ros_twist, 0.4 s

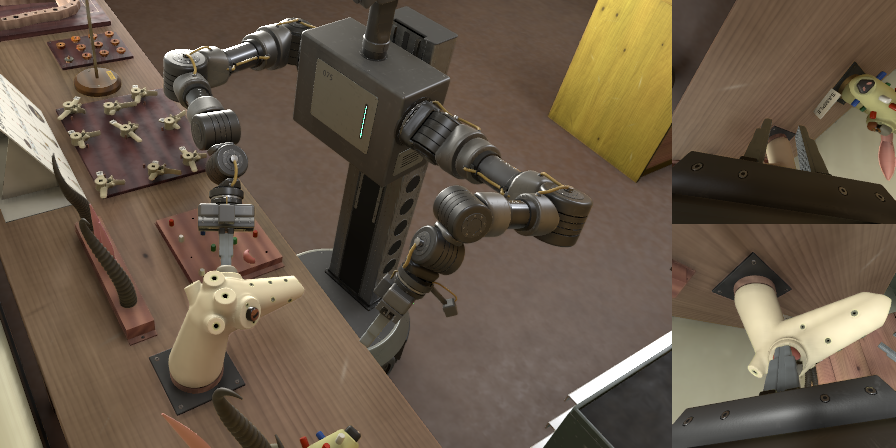R 635 204 198, 49 68 -55, -81 59 0, 0. L 529 508 207, 50 -9 -86, 83 32 45, 34. Base. Camera 1166 901 1162, -56 -46 -68, -72 68 13

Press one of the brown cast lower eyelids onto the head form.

right_twist: {linear: {x: -0.075, y: -0.149, z: 0.039}, angular: {x: -0.04, y: -0.09, z: 0.05}}
right_gripper: {position: 0.000}
left_twist: {linear: {x: 0.001, y: -0.077, z: 0.015}, angular: {x: 0.33, y: 0.10, z: -0.56}}
left_gripper: {position: 0.034}
cmd_vel: {linear: {x: 0.000, y: 0.000}, angular: {z: 0.003}}
